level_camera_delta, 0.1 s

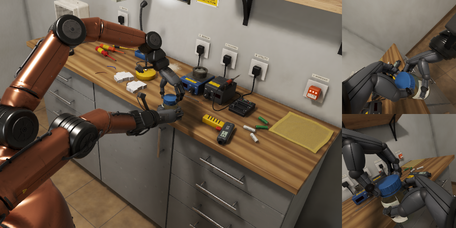R 42 699 1057, 13 29 95, 99 -1 -14, 56, tips 14 3 105, 17 70 106, 4 72 105, -11 71 102. L 38 651 1055, 1 100 1, -87 0 50, 45, tips 19 -12 104, 17 -70 105, 2 -69 105, -11 -62 102. Camera 1668, 4 57 82, 100 -6 0

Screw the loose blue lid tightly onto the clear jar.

R500499500500498500485t497534494i500483498m501490498r500494500 L498499501500507500485t489468490i500523496m501512497r501504499
